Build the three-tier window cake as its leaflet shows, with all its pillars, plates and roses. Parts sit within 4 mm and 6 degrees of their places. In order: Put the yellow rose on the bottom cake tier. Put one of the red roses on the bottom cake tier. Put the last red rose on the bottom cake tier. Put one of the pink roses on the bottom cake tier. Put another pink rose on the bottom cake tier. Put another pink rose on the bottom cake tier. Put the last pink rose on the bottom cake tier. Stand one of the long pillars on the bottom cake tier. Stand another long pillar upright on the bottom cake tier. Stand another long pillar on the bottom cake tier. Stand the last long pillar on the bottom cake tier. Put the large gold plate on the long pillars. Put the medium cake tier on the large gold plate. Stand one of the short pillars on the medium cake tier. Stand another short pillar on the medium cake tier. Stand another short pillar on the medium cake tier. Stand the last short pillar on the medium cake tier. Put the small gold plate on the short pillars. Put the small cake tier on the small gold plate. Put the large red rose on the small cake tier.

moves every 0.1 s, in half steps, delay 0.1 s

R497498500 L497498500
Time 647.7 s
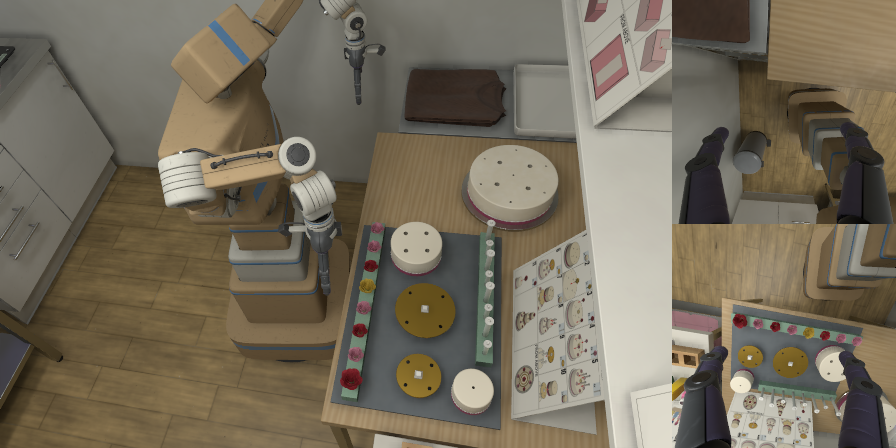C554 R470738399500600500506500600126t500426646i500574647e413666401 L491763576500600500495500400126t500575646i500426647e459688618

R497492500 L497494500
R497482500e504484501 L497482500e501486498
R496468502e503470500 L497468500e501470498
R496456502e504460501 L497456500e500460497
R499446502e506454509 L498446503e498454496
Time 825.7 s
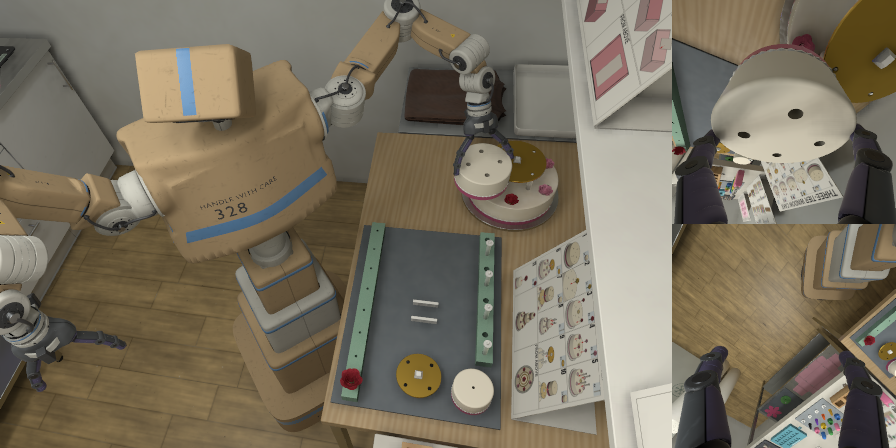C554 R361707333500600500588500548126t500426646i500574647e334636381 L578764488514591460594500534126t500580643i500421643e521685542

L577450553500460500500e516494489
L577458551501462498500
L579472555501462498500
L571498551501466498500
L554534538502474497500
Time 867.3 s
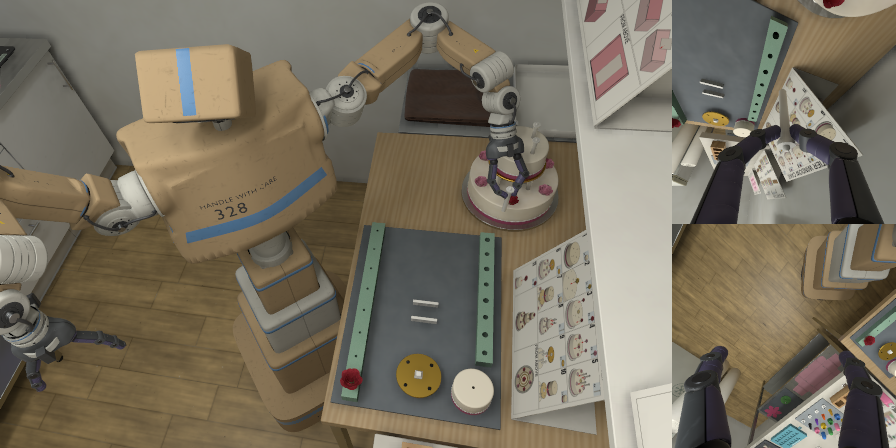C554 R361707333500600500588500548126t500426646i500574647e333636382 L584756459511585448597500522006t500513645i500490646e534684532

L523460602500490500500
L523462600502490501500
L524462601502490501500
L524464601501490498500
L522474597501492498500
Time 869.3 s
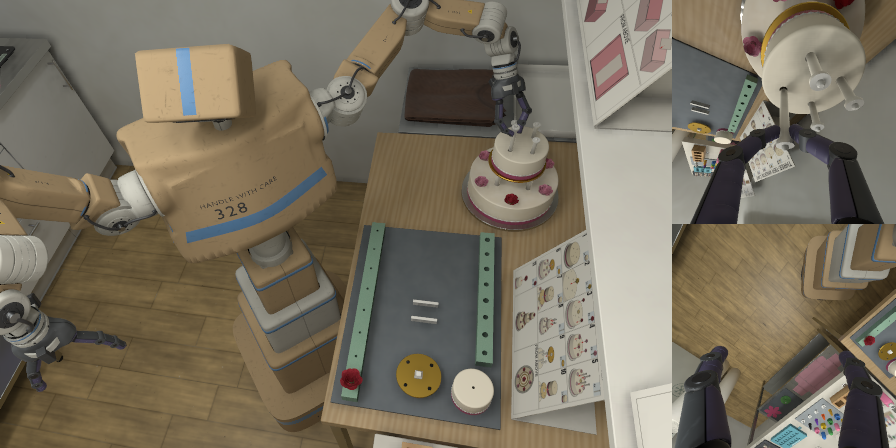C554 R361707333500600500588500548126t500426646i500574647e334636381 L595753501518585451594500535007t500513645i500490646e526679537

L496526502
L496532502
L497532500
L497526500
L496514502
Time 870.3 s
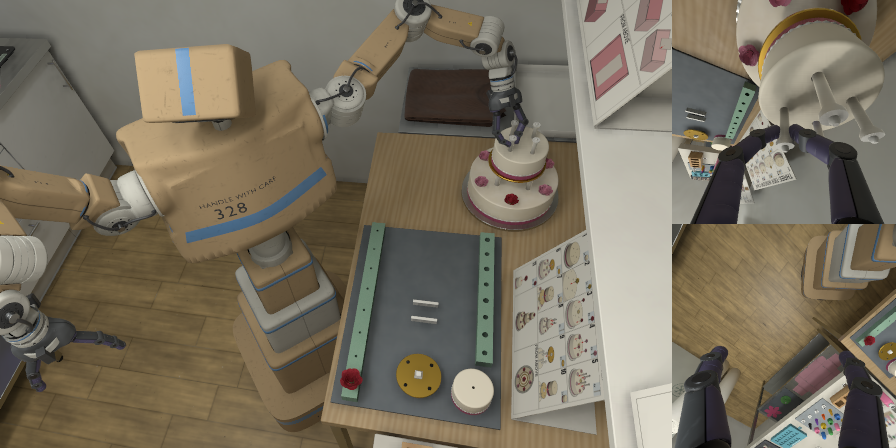C554 R361707333500600500588500548126t500426646i500574647e334636381 L595762501519585451594500535007t500513645i500490646e527684538

Lt500501500i500499500
Lt500503500i500497500
Lt500505500i500495500
L497494500t500518500i500481500
L497474500t500527500i500472500
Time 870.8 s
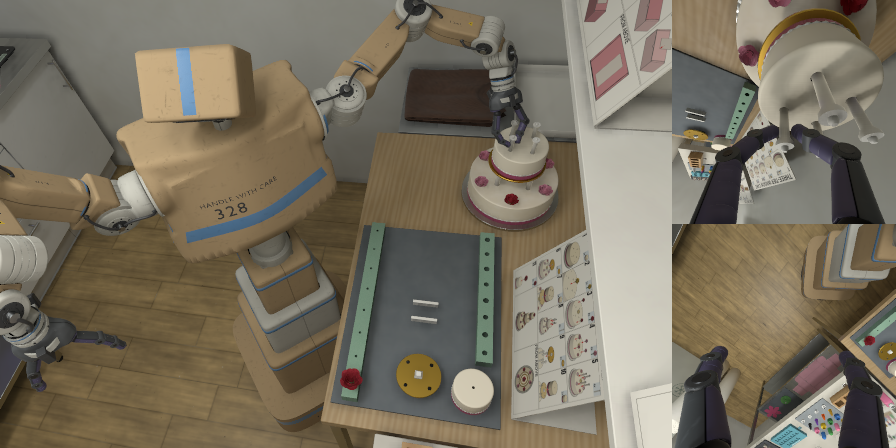C554 R361707333500600500588500548126t500426646i500574647e334636381 L595762501519585451594500535023t500522646i500482647e527683538

L496452499t500534500i500465500
L493440492t500535500i500463499e492480501
L491440478t500533499i500465499
L484462448500504500500i500474498
L475488416502506501500
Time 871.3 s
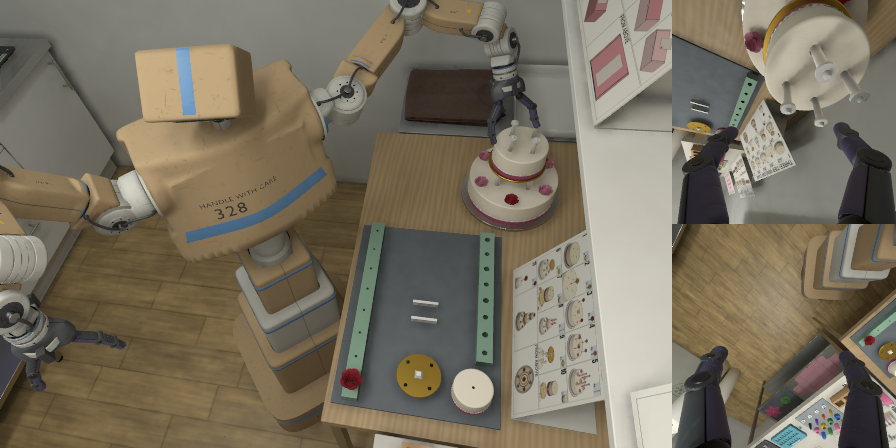C554 R361707333500600500588500548126t500426646i500574647e333636381 L593750495518585451594499534126t500574645i500428646e525679538

L472512401502508501500t500504499
L471526398502508501500
L470532400502508501500
L469536399500508500500
L466536402500508500500t500499500
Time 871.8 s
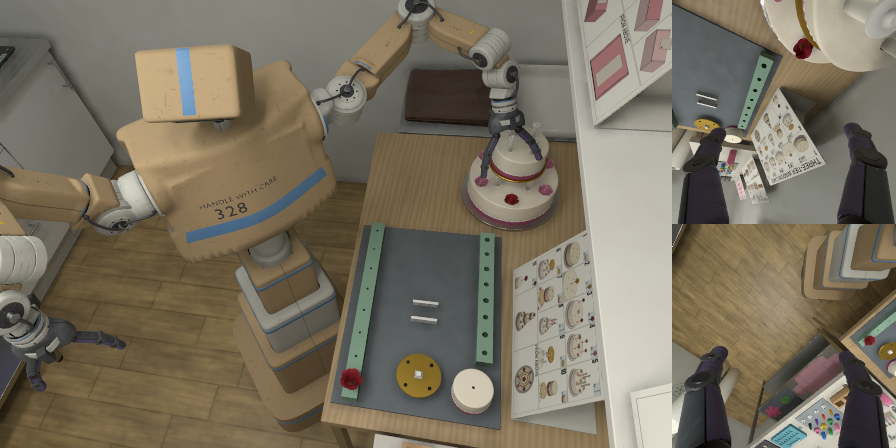C554 R361707333500600500588500548126t500426646i500574647e333636381 L586757468514586452596500528126t500578644i500423645e532684533

L462536401502510501500
L459536404502508501500
L459536404500508500500
L455538404501508498500
L454536408503508500500
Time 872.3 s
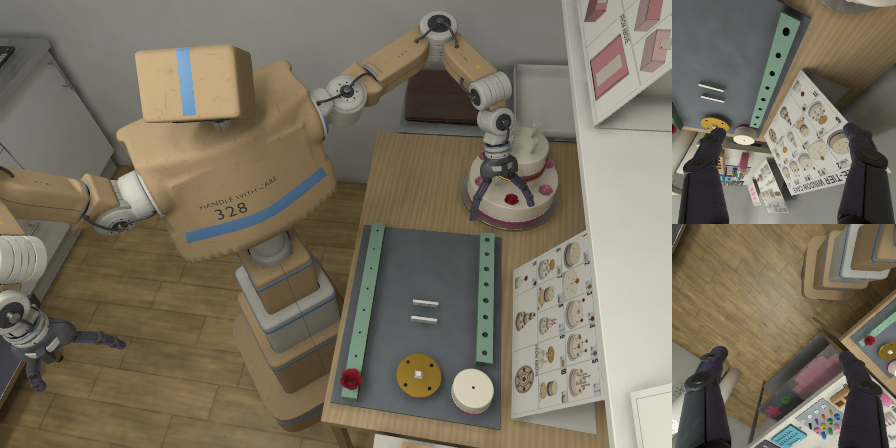C554 R361707333500600500588500548126t500426646i500574647e333636382 L576769441510587452598500520126t500577644i500423645e544691521

L451536408503508500500
L450536410502508501500
L447536407500508500500
L446538409501508498500
L445536413503508500500
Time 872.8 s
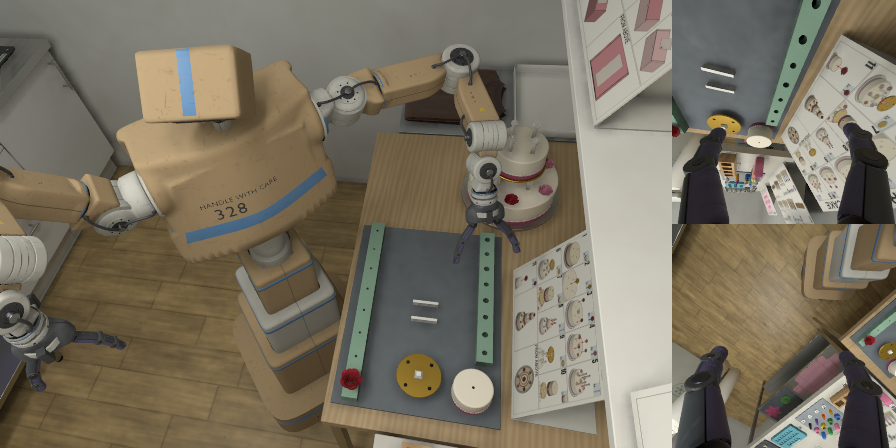C554 R361707333500600500588500548126t500426646i500574647e333636382 L562780415506588454599500512126t500577644i500423645e554703500

L442534414503508500500e514536408
L440536417501508498500
L437536415501508498500
L434538418503508500500
L433536419502508501500
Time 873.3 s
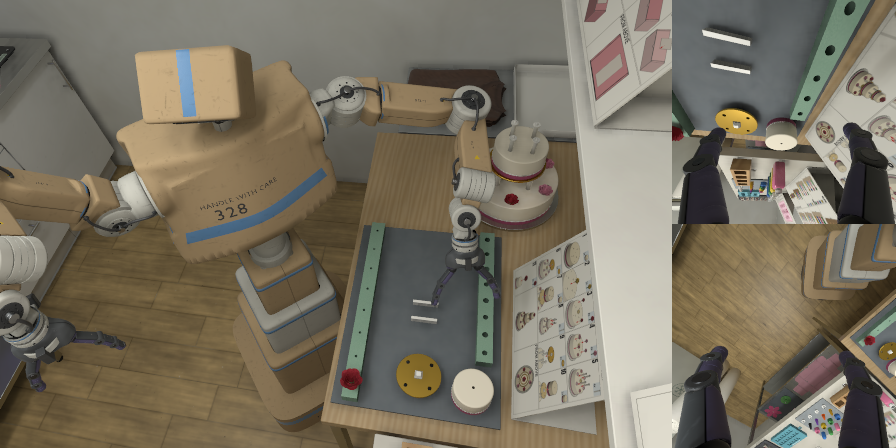C554 R361707333500600500588500548126t500426646i500574647e333636382 L544792389501590456600500503126t500577644i500423645e555713475

L430536420500508500500
L431536423501508498500
L429538424501508498500
L430540427503508500500
L435544431501506498500
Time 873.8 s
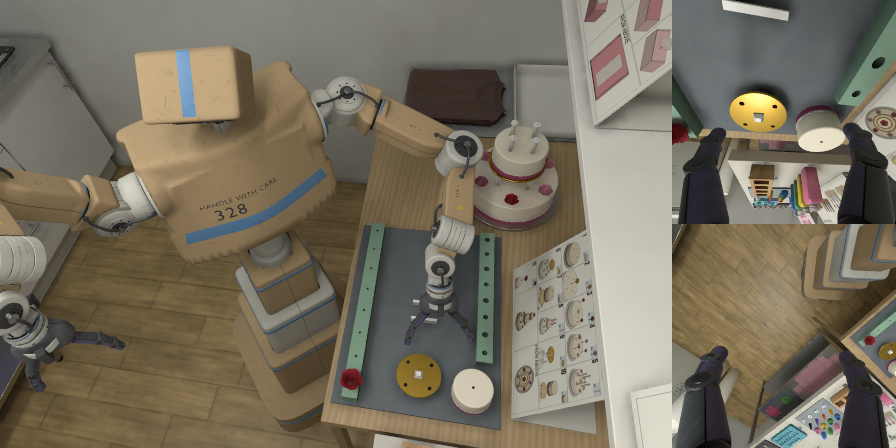C554 R361707332500600500588500548126t500426646i500574647e333636382 L527802370498591458600501496126t500577644i500423645e545723450

L441546438500506500500
L458544459
L482536484
L494522498
hold
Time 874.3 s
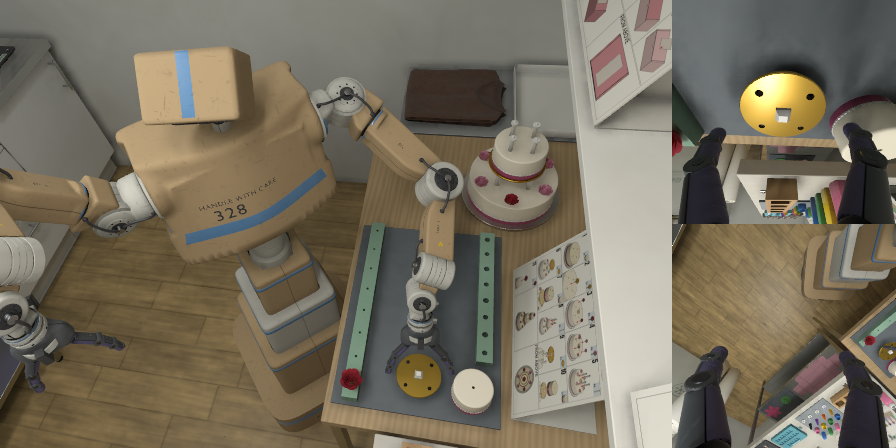C554 R361707332500600500588500548126t500426646i500574647e333636382 L518813360497591458600501493126t500577644i500423645e535729439

hold
hold
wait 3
L502498504
hold
hold
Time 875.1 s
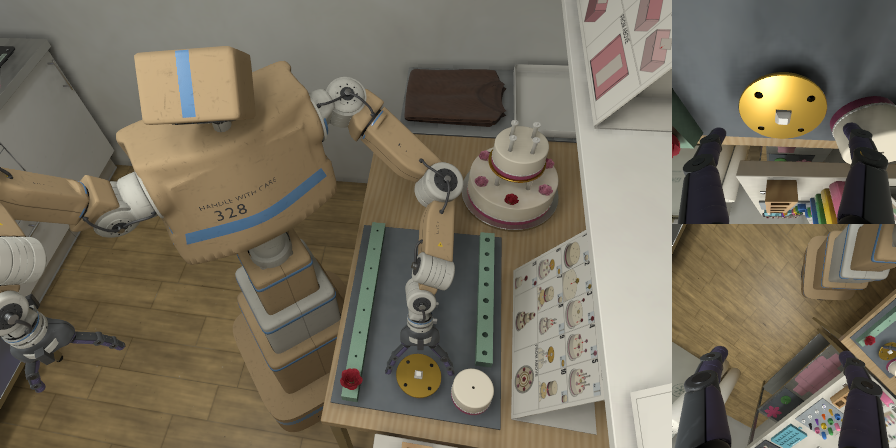C554 R361707332500600500588500548126t500426646i500574647e333636382 L518813360497591458600501494126t500577644i500423645e535729439

hold
L499510504t500494501i500506501
L498526506
L498530503t500493501i500504501
L499526502t500495501i500505500
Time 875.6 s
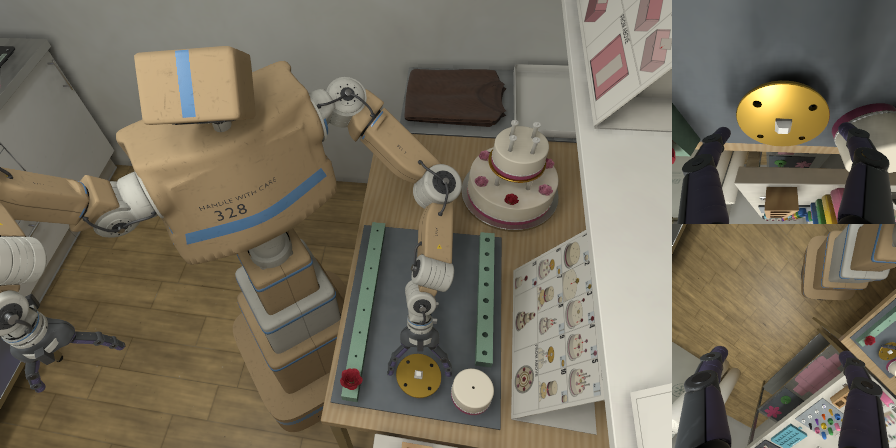C554 R361707332500600500588500548126t500426646i500574647e333636382 L518819360497591458600501493124t500570646i500429647e533731439

L500514503t500496500i500505500
Lt500497500i500505500
Lt500497500i500505500
Lt500497500i500505500
Lt500497500i500505500
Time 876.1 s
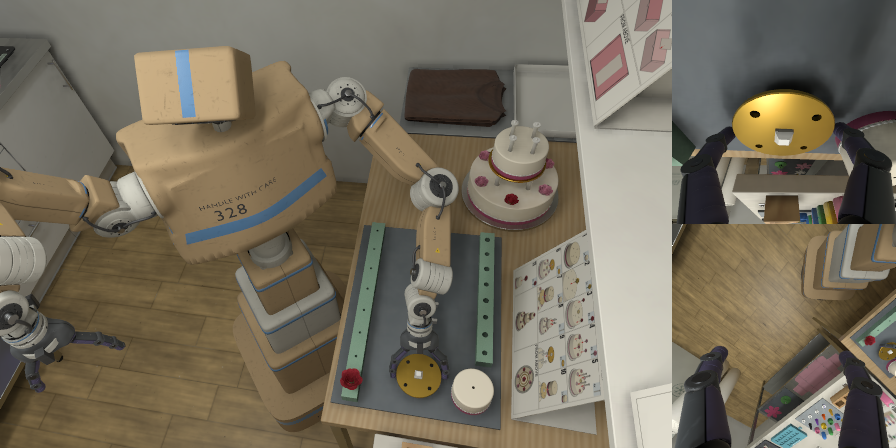C554 R361707332500600500588500548126t500426646i500574647e333636382 L518820360497591458600501494111t500565646i500437647e532732439

Lt500501500i500501500
Lt500494502i500511502
Lt500487503i500521503
Lt500481503i500528502
Lt500482502
L500498503t500481501i500528500
hold
Li500529501
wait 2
L500494503
L501478506
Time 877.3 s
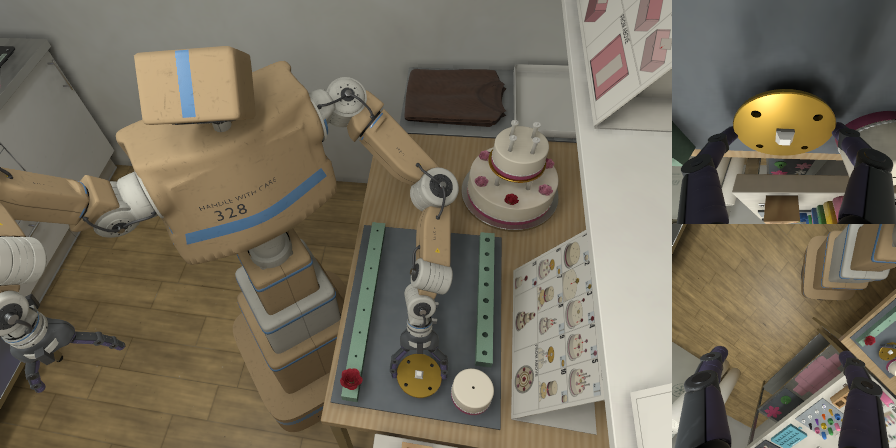C554 R361707332500600500588500548126t500426646i500574647e333636382 L518819361497591458600501494107t500563646i500439647e532732439

L504458511500498500500
L518446533500494500500e538472526
L532442557500488500500e551468549
L543444575500482500500
L548448586500476500500
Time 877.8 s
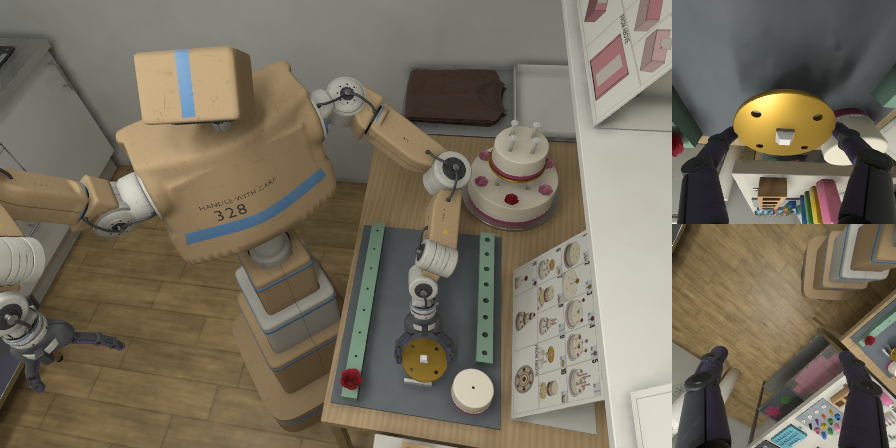C554 R361707333500600500588500548126t500426646i500574647e333636382 L526805373502591458600500505107t500563646i500439647e543725450

L549454587502474501500
L551454589502474501500
L551454589502474501500
L549456587502474501500
L550456590500474500500
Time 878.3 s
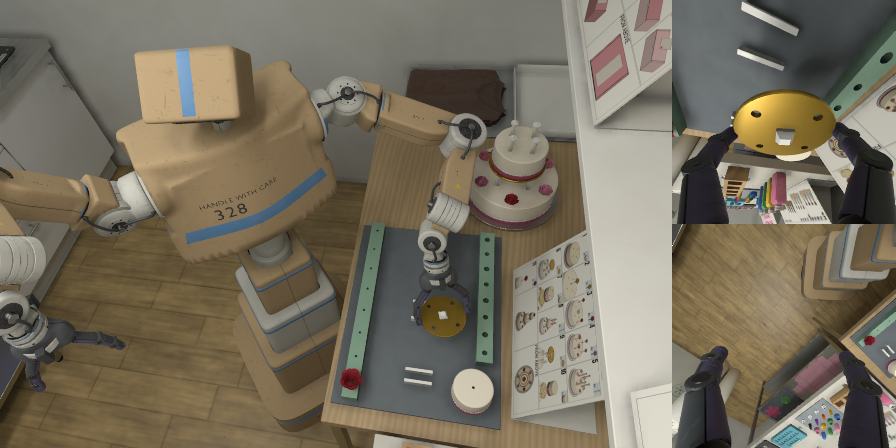C554 R361707333500600500588500548126t500426646i500574647e333636382 L538795395511591459596500526107t500563646i500439647e553718471

L549454587500474500500
L551454589502474501500
L549456587502474501500
L548456586502474501500
L548454586500474500500
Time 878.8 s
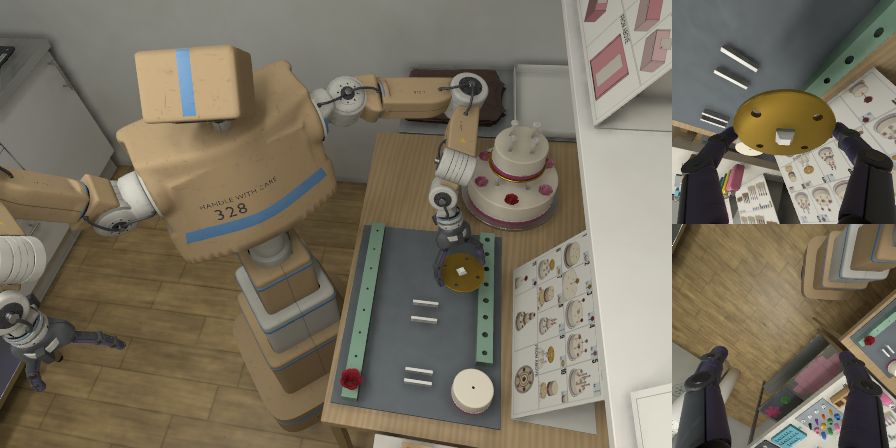C554 R361707333500600500588500548126t500426646i500574647e333636382 L552783418520591463587500549107t500563646i500439647e555707493

L549454587500472500500
L549454587503474500500
L549454587503474500500
L548454586500474500500
L549454587500472500500e463464570
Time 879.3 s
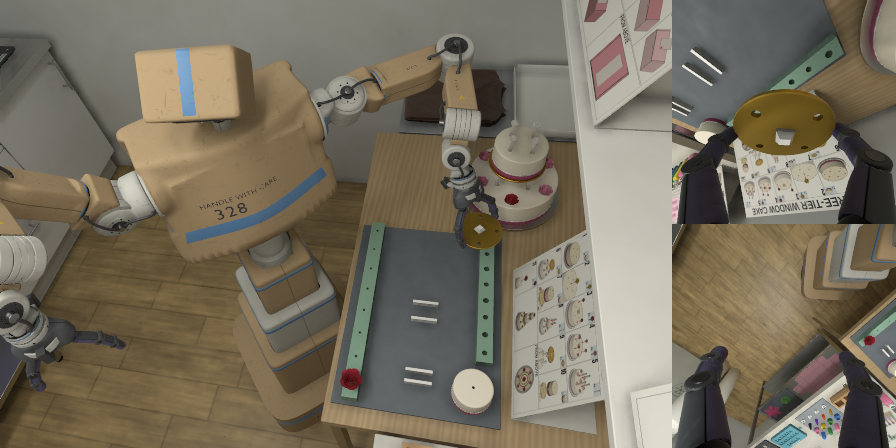C554 R361707333500600500588500548126t500426646i500574647e333636382 L567770444530591470570500571107t500563646i500439647e548694515

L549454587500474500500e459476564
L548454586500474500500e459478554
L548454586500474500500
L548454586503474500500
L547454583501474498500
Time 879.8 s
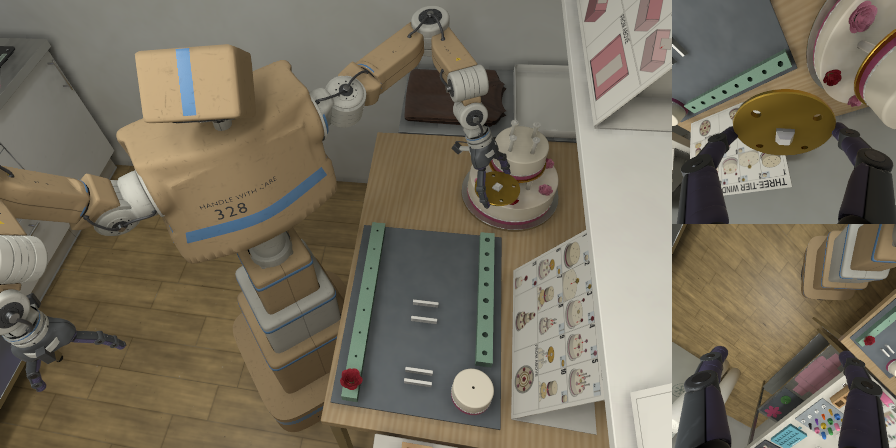C554 R361707333500600500588500548126t500426646i500574647e333636382 L579759465535591477553500585107t500563646i500439647e536687530

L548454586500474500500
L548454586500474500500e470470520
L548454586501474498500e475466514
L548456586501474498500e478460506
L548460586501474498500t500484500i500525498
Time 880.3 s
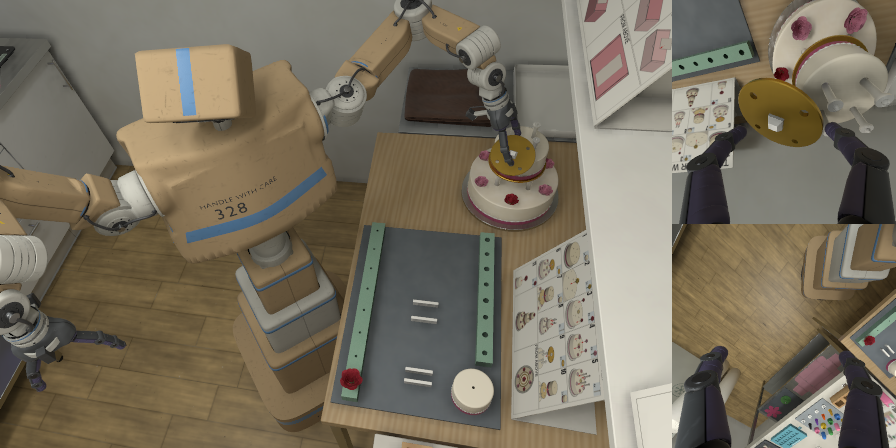C554 R361707333500600500588500548126t500426646i500574647e333636382 L594747491540591488529500596064t500546648i500465648e528679535

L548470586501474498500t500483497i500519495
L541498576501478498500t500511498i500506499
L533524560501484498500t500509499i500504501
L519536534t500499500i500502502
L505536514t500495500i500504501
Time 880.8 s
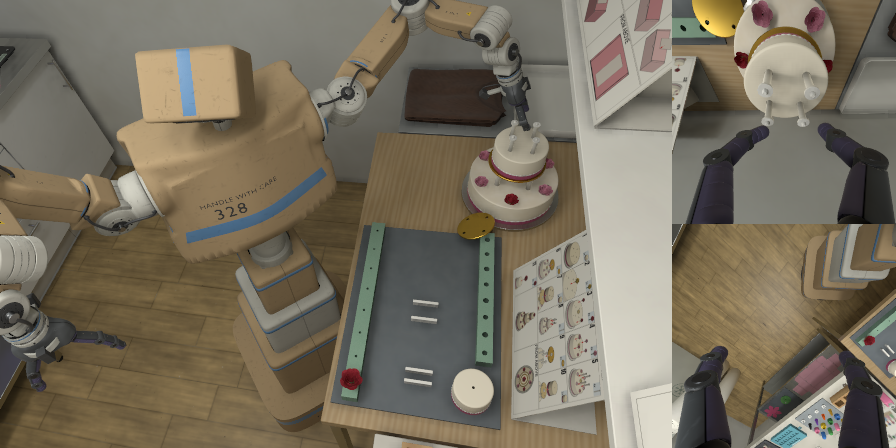C554 R361707333500600500588500548126t500426646i500574647e334636382 L604749506541591493515500599053t500546646i500476647e528678536

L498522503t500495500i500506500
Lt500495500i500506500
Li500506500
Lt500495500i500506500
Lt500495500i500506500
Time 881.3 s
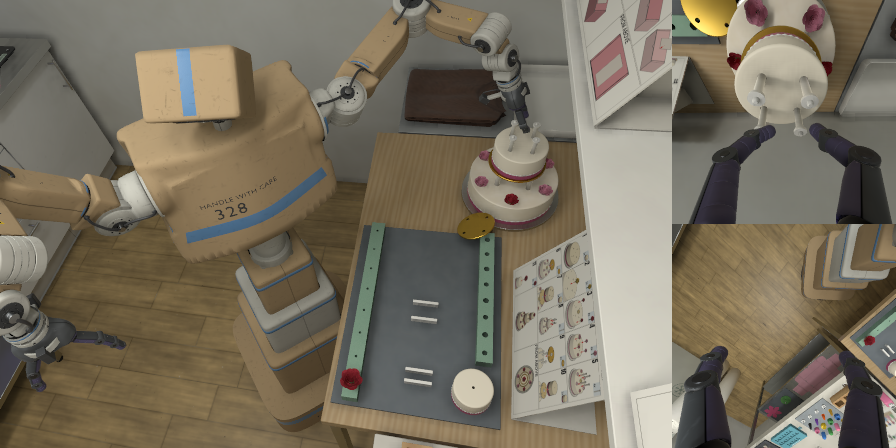C554 R361707333500600500588500548126t500426646i500574647e334636382 L604752507542591494515500599036t500537646i500484647e528679536

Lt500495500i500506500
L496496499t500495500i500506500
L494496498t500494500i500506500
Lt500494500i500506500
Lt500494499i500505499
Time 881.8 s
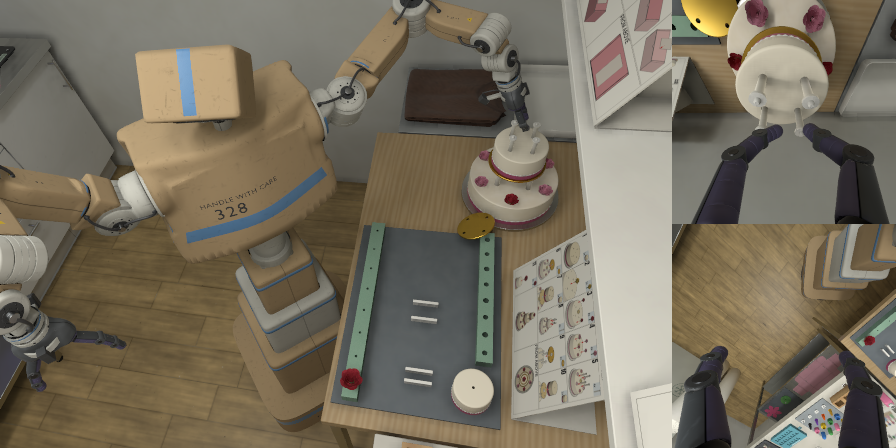C554 R361707333500600500588500548126t500426646i500574647e334636382 L603752506542591494515500599019t500528646i500493647e528679536

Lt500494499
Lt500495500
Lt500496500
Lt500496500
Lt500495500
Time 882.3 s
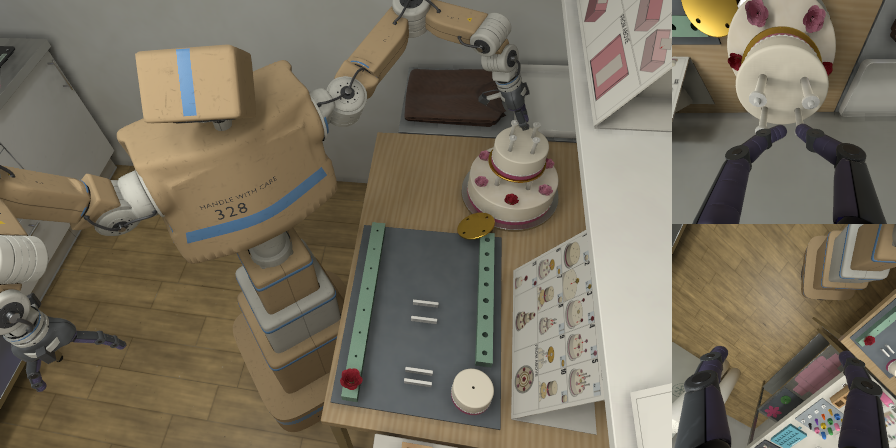C554 R361707333500600500588500548126t500426646i500574647e334636382 L603752506542591494515500599008t500520646i500496646e528679536

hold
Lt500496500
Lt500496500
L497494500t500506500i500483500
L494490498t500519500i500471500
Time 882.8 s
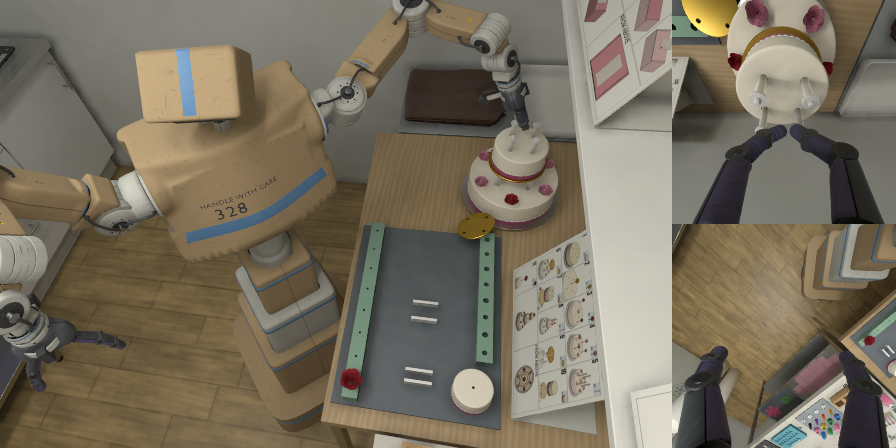C554 R361707333500600500588500548126t500426646i500574647e334636382 L603752506542591494515500599014t500519646i500488647e528679536

L488484493t500530500i500462500
L478480486500498500500t500535500i500460500
L468480479499498502500t500537500i500460500
L459484474498498503500t500522500i500472499
L456490472495498504500t500511499
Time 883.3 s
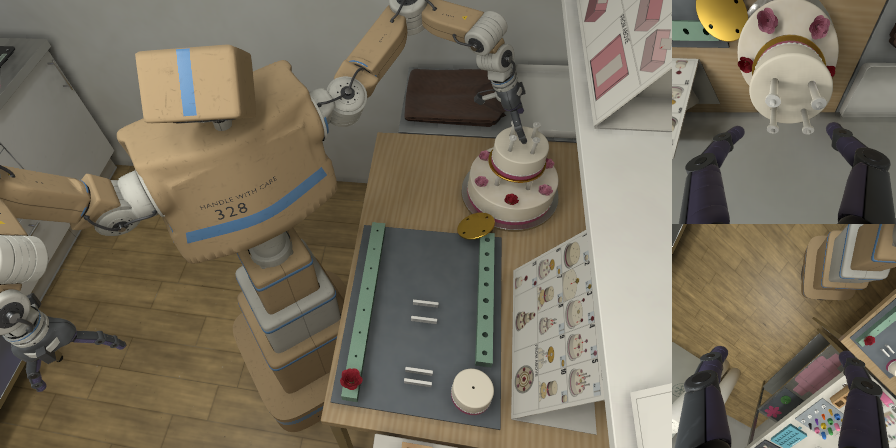C554 R361707333500600500588500548126t500426646i500574647e334636382 L597749502541591494514501599115t500567647i500435648e526677537

L456496472495498504500t500505499
L456502472494496505500
L458506473494496505500t500502500
L456510475492496507500t500499500
L456512475492496507500t500499500
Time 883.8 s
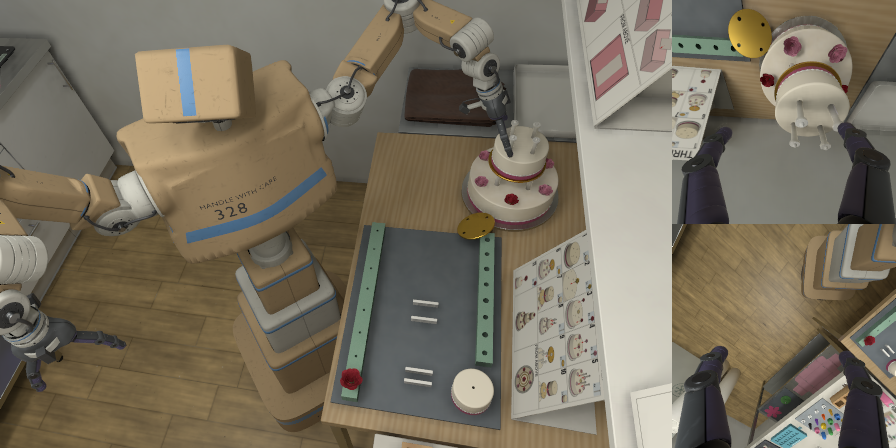C554 R361707333500600500588500548126t500426646i500574647e334636382 L585751493537592490509507599124t500571646i500430647e523677539

L458516476492496507500
L458520476491494508500
L460524477490494507500
L462526477490496507500e498518506
L464530481491496508500e501520506
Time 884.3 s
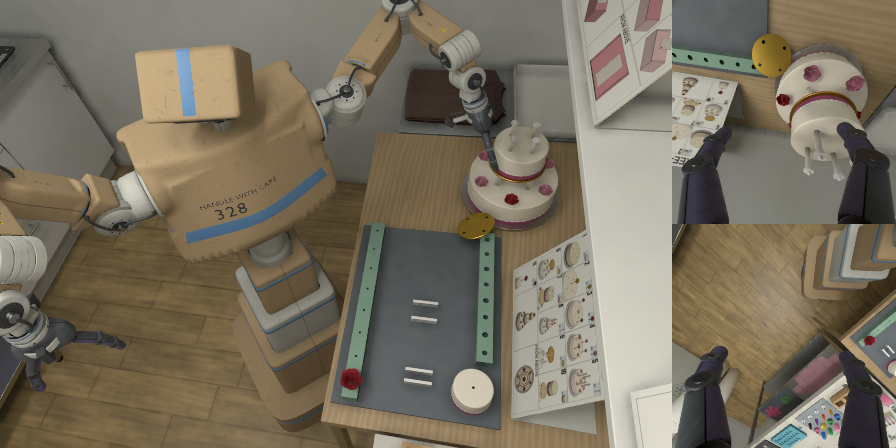C554 R361707333500600500588500548126t500426646i500574647e334636382 L575757487533593485504515599124t500570646i500430647e522680540

L468532483492494507500
L469534484492494507500
L472538484491496506500
L474540485491496506500
L476542489492496507500
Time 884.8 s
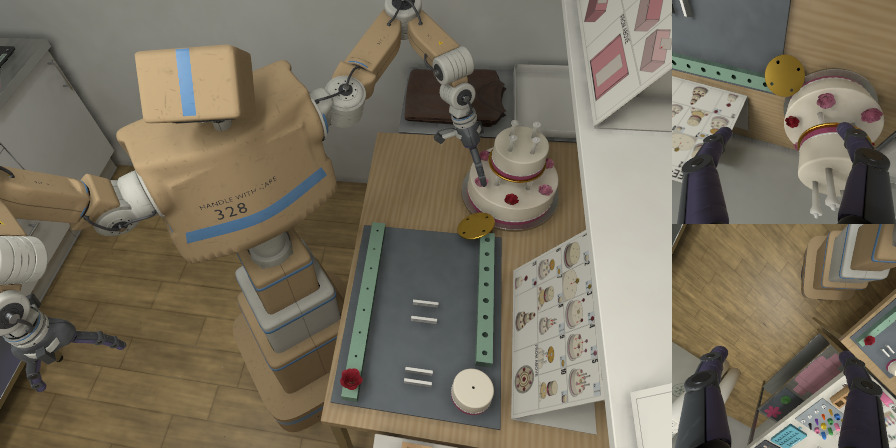C554 R361707333500600500588500548126t500426646i500574647e334636382 L567769482527594478498523597124t500570646i500430647e523684541

L480542490492496507500
L483544492494496505500
L485546494494496505500
L488546493495496504500
L492546494493496502500e508524496
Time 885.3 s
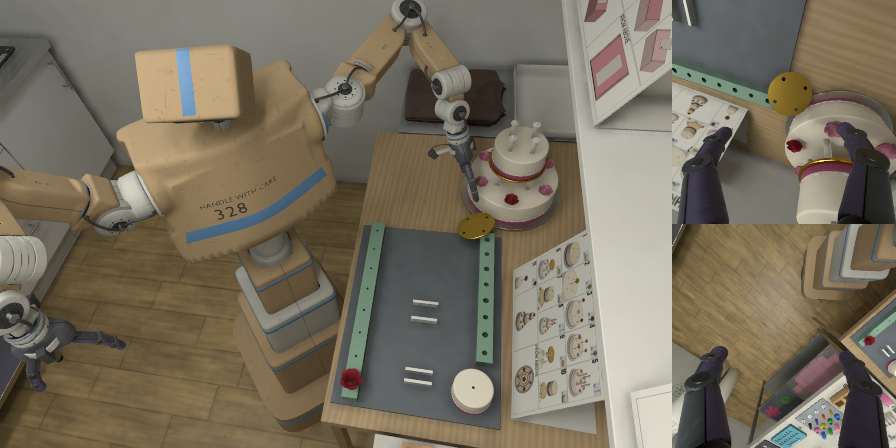C554 R361707333500600500588500548126t500426646i500574647e334636381 L564781479524594475493528596124t500571646i500430647e525688540

L494548495495496504500e511524496
L495548496495498504500e512524494
L498546496496498502500
L501548496496498502500
L504548495496498502500
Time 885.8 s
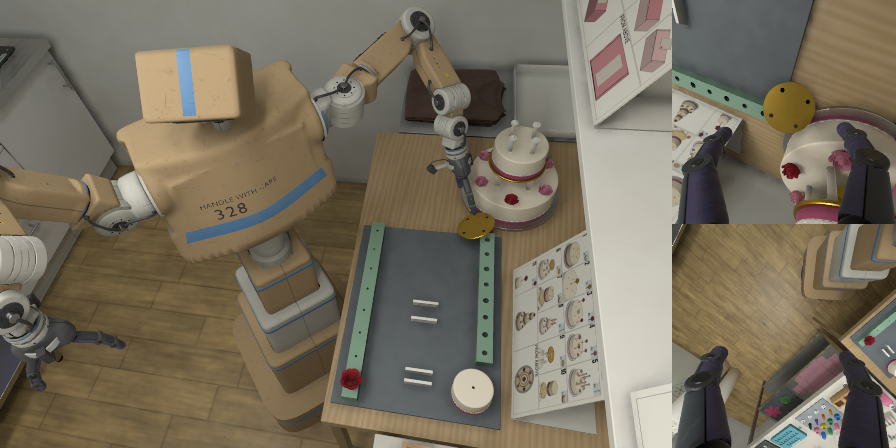C554 R361707333500600500588500548126t500426646i500574647e334636382 L564796477521593471489532594124t500571646i500430647e530694537

L507548498
L510546497
L511542496
L511538496
L510530497e531504466
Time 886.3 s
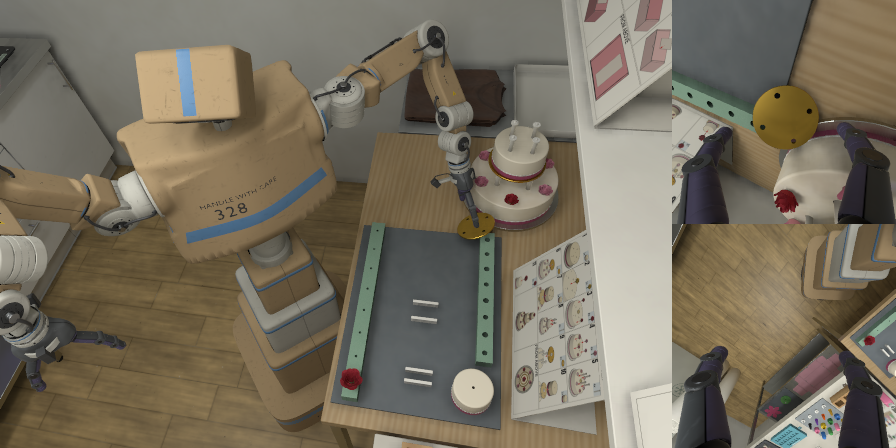C554 R361707333500600500588500548126t500426646i500574647e334636382 L566808476521593471489532594124t500571646i500430647e537699530

L508520499e524500471
L503510500e516498482
hold
hold
hold
